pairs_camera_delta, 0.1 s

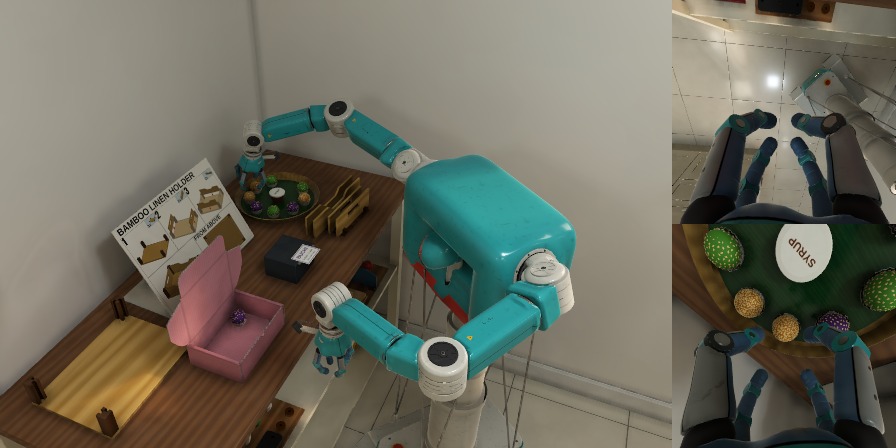R -294 -146 2142, -16 66 74, -45 62 -65, 57, tips 0 -35 124, 35 0 123, 0 35 124, -35 0 123. L -5 340 1485, 2 80 60, -43 -54 73, 26, tips 0 20 123, 19 0 123, 0 -19 123, -19 0 123. Base. Camera 1261, -2 -80 -60

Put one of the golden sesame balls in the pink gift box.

R: position x=-1 y=+4 z=+4 rotation rx=+0.1 ry=+0.0 rz=+0.0 grip=-1 index index_x=+1 index_y=+0 index_z=+0 middle middle_x=+0 middle_y=+0 middle_z=+0 ring ring_x=-1 ring_y=+0 ring_z=+0 | L: position x=+0 y=+0 z=+0 grip=+1 thumb thumb_x=+0 thumb_y=+0 thumb_z=+1 index index_x=+1 index_y=+0 index_z=+0 middle middle_x=+0 middle_y=-1 middle_z=+0 ring ring_x=-1 ring_y=+0 ring_z=+0 | base forward=+0 left=+0 turn_left=+0.0
